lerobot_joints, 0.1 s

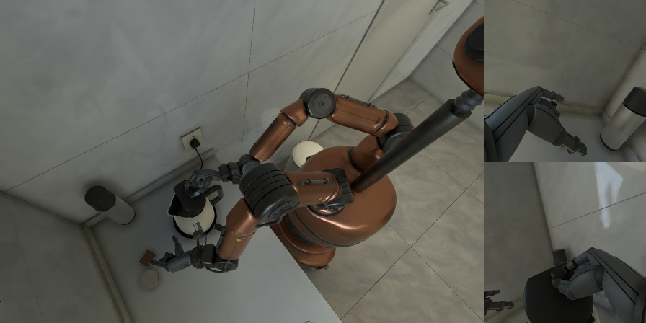R joints -42 83 33 76 -5 -36 22, 304 514 269, -23 91 -35, 89 34 29, 1, tips 15 30 103, 14 50 104, 6 38 53, -9 36 46. L joints 60 24 -26 121 -33 -60 91, 220 677 215, 88 22 -42, 25 -97 0, 55, tips 5 5 104, 13 -89 104, 5 -36 62, -8 -34 55. Torso joints 155. Camera 8 573 1016, 34 -32 -89, -61 -79 5
{"right_j1.pos": -41.6, "right_j2.pos": 83.1, "right_j3.pos": 32.8, "right_j4.pos": 76.2, "right_j5.pos": -5.3, "right_j6.pos": -36.4, "right_j7.pos": 22.2, "right_grip.pos": 1, "right_thumb_x.pos": 15.4, "right_thumb_y.pos": 30.1, "right_thumb_z.pos": 103.3, "right_index_x.pos": 13.7, "right_index_y.pos": 49.7, "right_index_z.pos": 103.9, "right_middle_x.pos": 5.6, "right_middle_y.pos": 37.9, "right_middle_z.pos": 52.5, "right_ring_x.pos": -8.5, "right_ring_y.pos": 36.2, "right_ring_z.pos": 46.3, "left_j1.pos": 60.3, "left_j2.pos": 24.3, "left_j3.pos": -26.5, "left_j4.pos": 121.4, "left_j5.pos": -33.5, "left_j6.pos": -60.3, "left_j7.pos": 91.4, "left_grip.pos": 68, "left_thumb_x.pos": 5.2, "left_thumb_y.pos": 5.3, "left_thumb_z.pos": 103.6, "left_index_x.pos": 13.1, "left_index_y.pos": -88.8, "left_index_z.pos": 103.9, "left_middle_x.pos": 5.3, "left_middle_y.pos": -36.2, "left_middle_z.pos": 62.1, "left_ring_x.pos": -8.5, "left_ring_y.pos": -33.6, "left_ring_z.pos": 55.3, "t1.pos": 154.8}

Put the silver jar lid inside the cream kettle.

{"right_j1.pos": -39.4, "right_j2.pos": 84.4, "right_j3.pos": 34.2, "right_j4.pos": 79.7, "right_j5.pos": -11.1, "right_j6.pos": -45.7, "right_j7.pos": 23.8, "right_grip.pos": 0, "right_thumb_x.pos": 11.8, "right_thumb_y.pos": 45.2, "right_thumb_z.pos": 97.7, "right_index_x.pos": 16.4, "right_index_y.pos": 33.6, "right_index_z.pos": 97.4, "right_middle_x.pos": 5.5, "right_middle_y.pos": 38.0, "right_middle_z.pos": 52.5, "right_ring_x.pos": -8.5, "right_ring_y.pos": 36.2, "right_ring_z.pos": 46.7, "left_j1.pos": 61.5, "left_j2.pos": 29.3, "left_j3.pos": -29.7, "left_j4.pos": 113.4, "left_j5.pos": -37.8, "left_j6.pos": -55.1, "left_j7.pos": 94.3, "left_grip.pos": 74, "left_thumb_x.pos": 11.9, "left_thumb_y.pos": 10.4, "left_thumb_z.pos": 103.5, "left_index_x.pos": 13.7, "left_index_y.pos": -89.0, "left_index_z.pos": 104.3, "left_middle_x.pos": 5.3, "left_middle_y.pos": -36.2, "left_middle_z.pos": 62.0, "left_ring_x.pos": -8.5, "left_ring_y.pos": -33.6, "left_ring_z.pos": 55.2, "t1.pos": 155.5}
